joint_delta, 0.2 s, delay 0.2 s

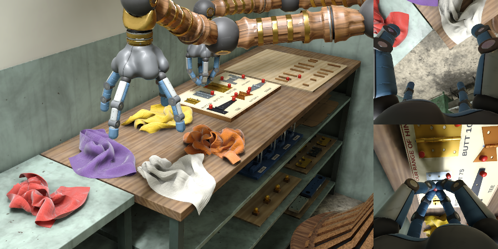R joints 13 79 -88 78 79 -90 -62, 731 59 73, -2 -1 -100, -60 80 1, 7, tips 0 -14 178, 13 -1 178, 0 13 178, -13 0 178. L joints 19 78 61 80 -71 -116 -2, 520 800 259, 0 0 -100, 0 -100 0, 195, tips 0 110 179, 110 0 179, 0 -110 179, -110 0 179. Torso joints 275. Base. Camera -95 1694 746, 43 -79 -43, -87 -49 2

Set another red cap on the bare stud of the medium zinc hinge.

R466492490443488529481493t500522485i467499475m500468476r533500476 L500500500501499499499500 B500500500
